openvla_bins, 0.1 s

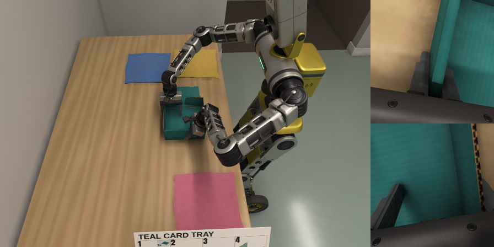R -70 -53 1451, 4 80 60, -100 5 -1, 81. L 5 62 1352, -50 55 67, -5 -79 61, 10. Base. Camera 1128, 0 -61 -79

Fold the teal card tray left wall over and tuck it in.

128 128 128 128 128 128 186 128 128 128 129 128 128 11 128 128 128
